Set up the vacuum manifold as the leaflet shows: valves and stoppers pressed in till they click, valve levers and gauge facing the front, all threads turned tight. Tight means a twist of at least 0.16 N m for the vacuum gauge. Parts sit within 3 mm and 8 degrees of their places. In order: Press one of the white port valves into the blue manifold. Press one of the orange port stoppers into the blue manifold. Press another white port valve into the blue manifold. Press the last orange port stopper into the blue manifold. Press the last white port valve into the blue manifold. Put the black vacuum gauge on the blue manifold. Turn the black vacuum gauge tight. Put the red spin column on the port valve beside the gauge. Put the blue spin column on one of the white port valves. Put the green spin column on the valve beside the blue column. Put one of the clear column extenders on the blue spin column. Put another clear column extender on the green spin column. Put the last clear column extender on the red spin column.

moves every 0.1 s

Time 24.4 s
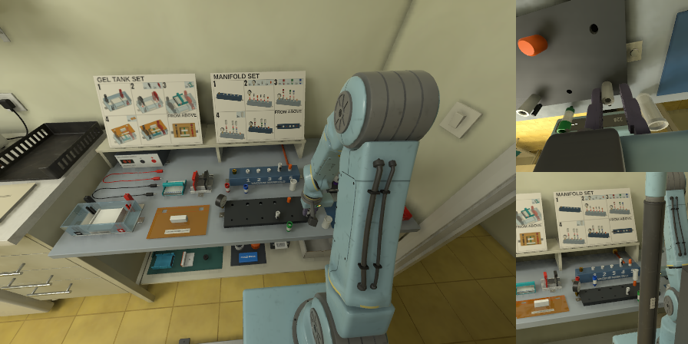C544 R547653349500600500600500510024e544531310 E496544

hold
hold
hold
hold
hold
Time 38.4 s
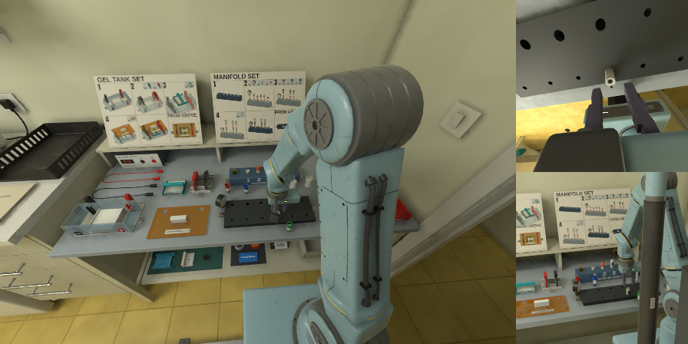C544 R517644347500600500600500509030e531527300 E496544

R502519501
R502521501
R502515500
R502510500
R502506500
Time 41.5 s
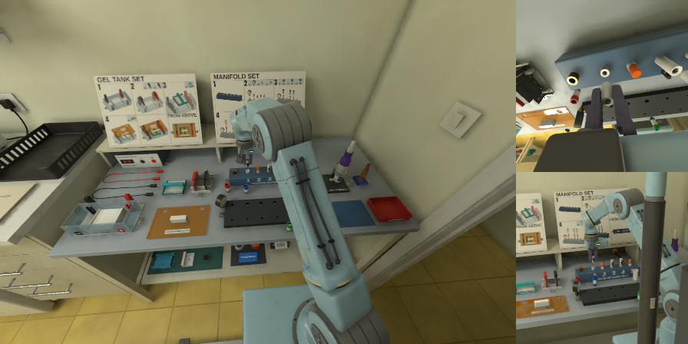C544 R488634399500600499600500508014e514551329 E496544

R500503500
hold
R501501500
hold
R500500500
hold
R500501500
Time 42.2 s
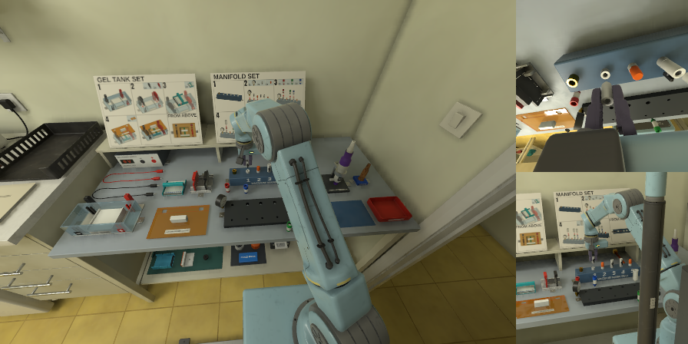C544 R488635399500600499600500508014e514551329 E496544

R500507500501500500500
R500514500502500500500
R500514500
R500511500
R500509500
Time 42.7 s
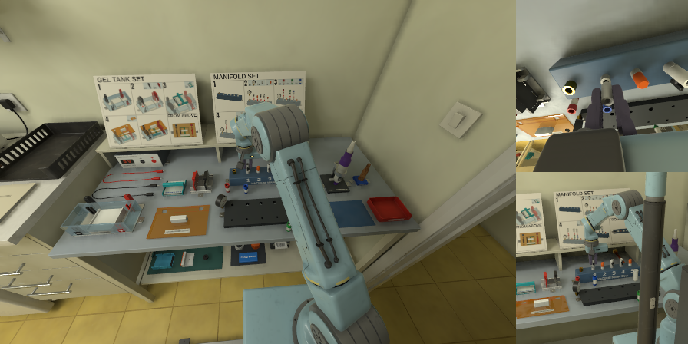C544 R488640400500600502600500508014e513552330 E496544

R500511500
R500513500
R500514500
R500512500
hold
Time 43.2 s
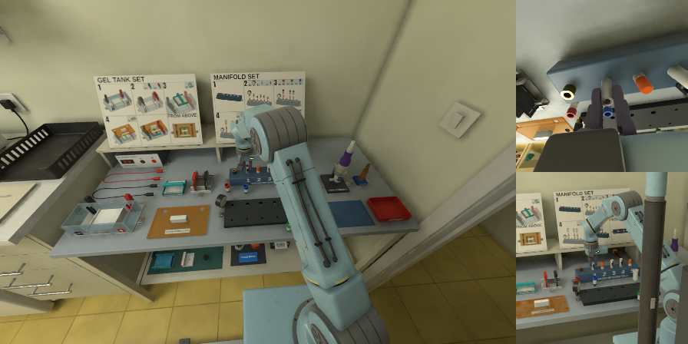C544 R488642400500600502600500508014e513553331 E496544

R501505500
R501501500
R500500499
hold
hold
R500500500500500500510
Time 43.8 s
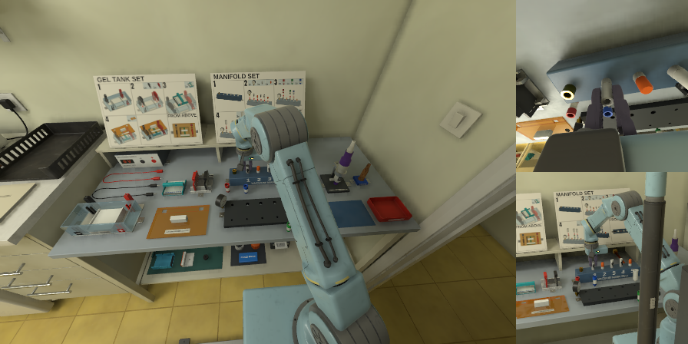C544 R488642399500600502600500508014e513553331 E496544

R499500500
hold
hold
hold
R500498500
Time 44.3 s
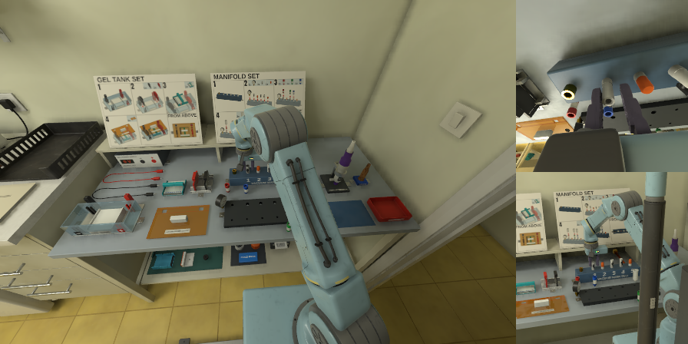C544 R488642399500600502600500508024e513553331 E496544

R498486499500501500500
R496475497500505500540
R492478488500522500540
R488488479499540500538
R485495474499548500500
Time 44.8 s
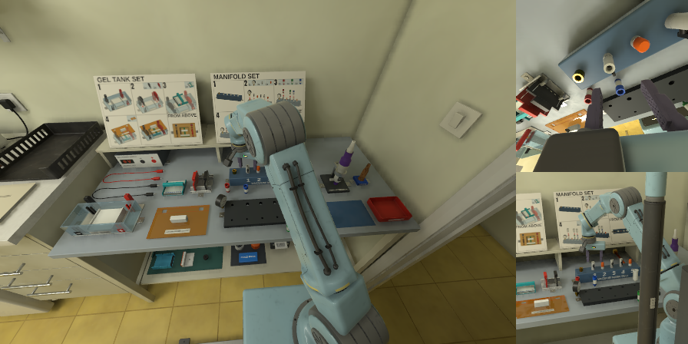C544 R484633393500600501595500468058e510548324 E496544

R485499474500550500500
R485501473500551500500
R484501472500552500500
R485500473500552501500
R484500473500553501500
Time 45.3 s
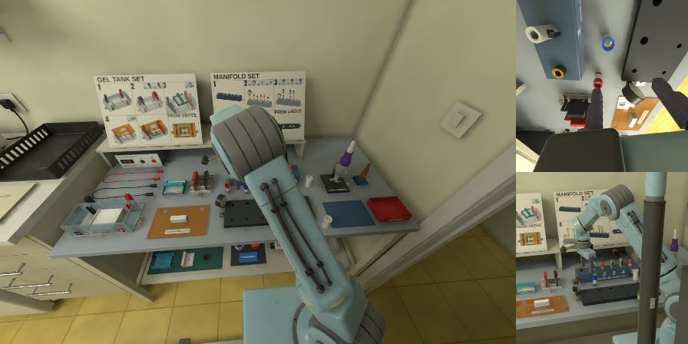C544 R475634378500600501527501404065e499545311 E496544

R485501473500552500500
R485502474500550500500
R489505480500539501500
R493509487500526501500
R496509493500514500500
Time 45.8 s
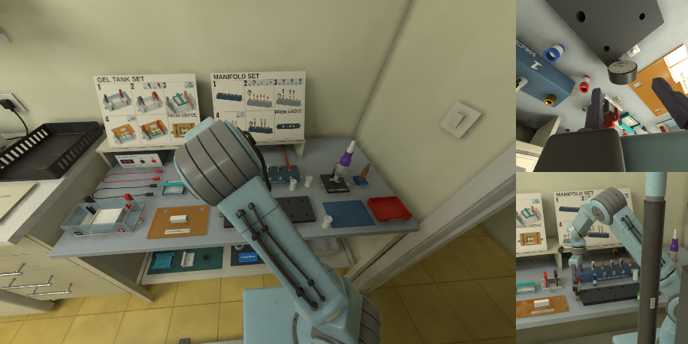C544 R469637367500600500456500410065e489545299 E496544

R498507497
R500504500
hold
R500501500
hold
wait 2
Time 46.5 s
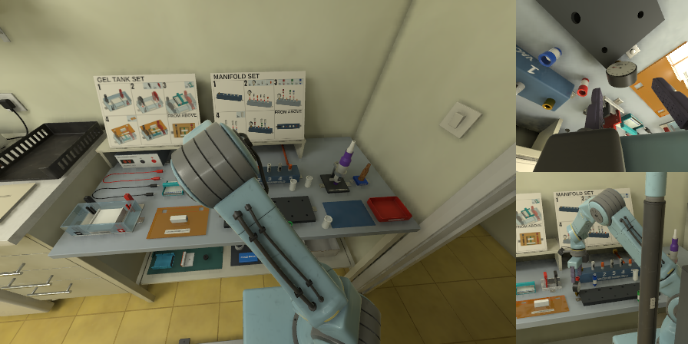C544 R469638367500600500455501411065e488546299 E496544

R497512498500500500491
R495523496
R496525497
R499519498
R500513498
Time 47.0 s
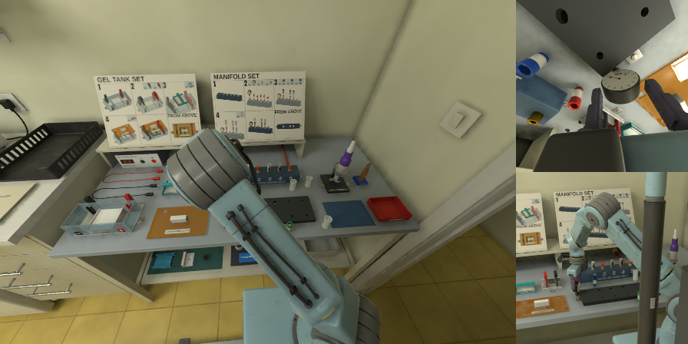C544 R468648366500600500455500411056e484550301 E496544

R499508498
hold
R500501500
R500500500500500500460
R500500500500500500460
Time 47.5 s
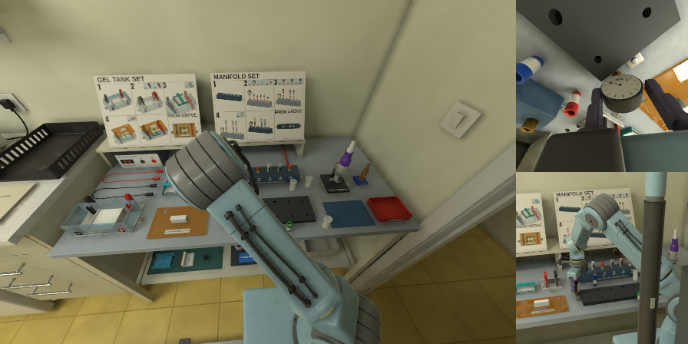C544 R467650365500600500455500411054e484550301 E496544

R500500500500500500460
R500500500500500500490
R500500501500500500490
R500500501500500500490
hold
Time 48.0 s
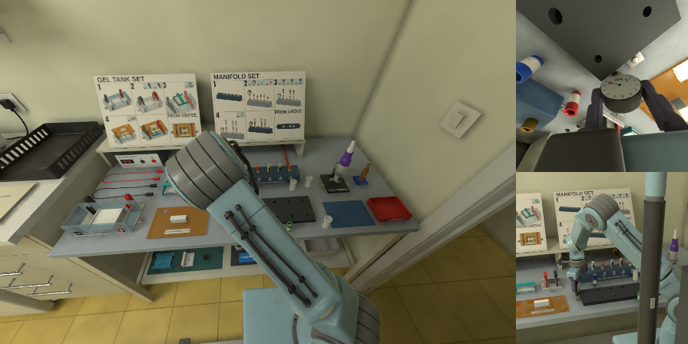C544 R467650365500600500455500411049e484550302 E496544

hold
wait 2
R501488501500496500500
R501478502500490500500
R502478504500479500500
R503487507500469500500
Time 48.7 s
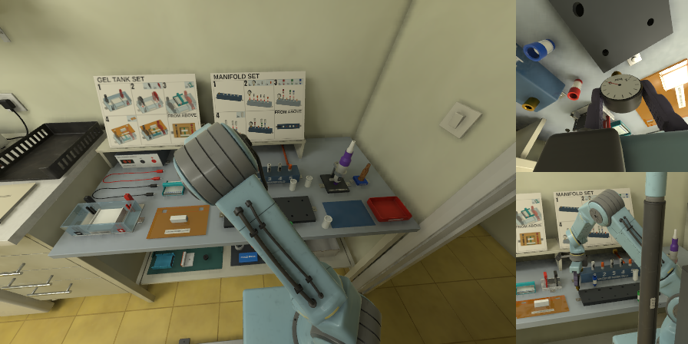C544 R468642367500600501477501403049e488547301 E496544

R503492508500464500500
R504494508499462500500
R503495508499462500500
R503495509500462500500
R503495508500461500500
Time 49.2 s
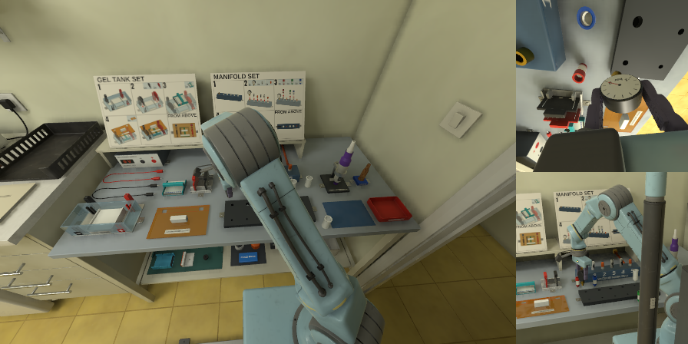C544 R470639371500600500547500412049e496544308 E496544

R504495509500461500500
R504495509500462500500
R503496508500461500500
R503496508500461500500
R503495508500462500500
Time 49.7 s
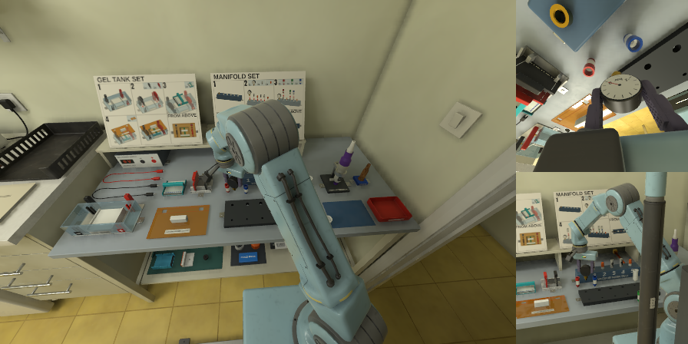C544 R472637376500600500594500467049e504543314 E496544

R504495508500462500500
R504495509500461500500
R504496509500461500500
R503496508500461500500
R503495508500461500500
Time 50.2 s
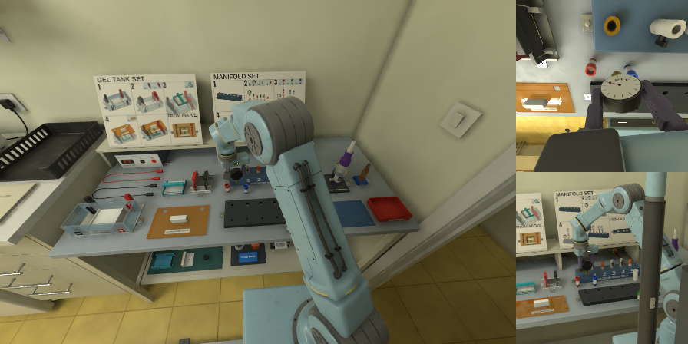C544 R474634381500600500592501539049e511544319 E496544

R504495508500461500500
R504495508500462501500
R503495508500461501500
R503495509501461500500
R503496509501461500500
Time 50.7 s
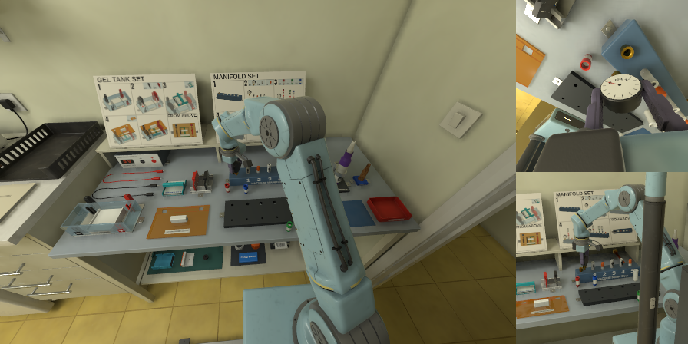C544 R476631386499600500542500591049e518545325 E496544

R504496508500461500500
R504495508500461500500
R504495508500462500500
R504495508500461500500
R504496509500461500500
